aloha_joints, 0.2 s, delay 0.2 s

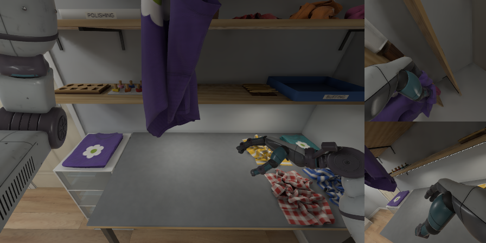R joints 19 41 13 124 86 -69 35, 559 -247 1119, -5 84 -55, 100 9 4, 91, tips 22 2 153, 30 113 155, 6 114 154. L joints 99 22 -12 108 71 -79 105, 594 36 1755, -1 -100 0, -100 1 1, 0, tips 24 -46 154, 30 -65 156, 11 -61 155. Torso joints 523. Base. Head 0 32. Camera 173 0 1520, 85 0 -52, 0 -100 0
[1.726, 0.384, -0.216, 1.889, 1.244, -1.380, 1.838, 0.00, 0.024, -0.046, 0.154, 0.030, -0.065, 0.156, 0.011, -0.061, 0.155, 0.333, 0.714, 0.226, 2.164, 1.494, -1.200, 0.619, 0.76, 0.022, 0.002, 0.153, 0.030, 0.113, 0.155, 0.006, 0.114, 0.154, 0.523, 0.000, 0.000, 0.000, 0.000, 0.550]

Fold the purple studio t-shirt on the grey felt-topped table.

[1.725, 0.384, -0.216, 1.888, 1.243, -1.379, 1.837, 0.00, 0.026, -0.088, 0.134, 0.028, -0.036, 0.142, 0.007, -0.048, 0.147, 0.257, 0.655, 0.261, 2.178, 1.461, -1.144, 0.699, 0.76, 0.022, 0.003, 0.153, 0.029, 0.113, 0.154, 0.006, 0.114, 0.154, 0.523, 0.000, 0.000, 0.000, -0.002, 0.550]
